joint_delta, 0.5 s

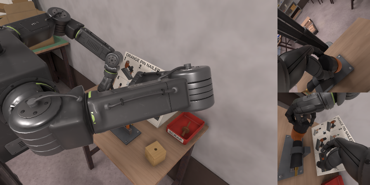R joints 97 31 -124 110 50 -30 54, 482 -30 216, 1 0 -100, 64 77 1, 31, tips 12 18 104, 20 61 105, 5 61 105, -8 34 55, -18 33 50. L joints 93 28 -120 96 110 -73 -125, 432 121 191, 25 -3 -97, 97 -7 25, 52, tips 16 -7 105, 19 -72 105, 5 -72 105, -8 -36 47, -18 -35 43. Torso joints 868. Base. Camera 32 -501 795, 55 55 -63, 71 -70 1

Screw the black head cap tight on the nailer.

R501498500499502500500499t500500500m500500500r500500500l500500500 L538458448517468481309484t497457486i499525496m501522494r500501500l500500500 B500500500
